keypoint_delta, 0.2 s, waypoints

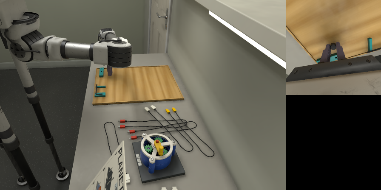R -177 603 1047, 1 100 0, -5 0 -100, 19. Base. Camera 641, 1 59 81, 100 -2 0

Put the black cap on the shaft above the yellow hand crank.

R508461483500500481499500518 B500500500
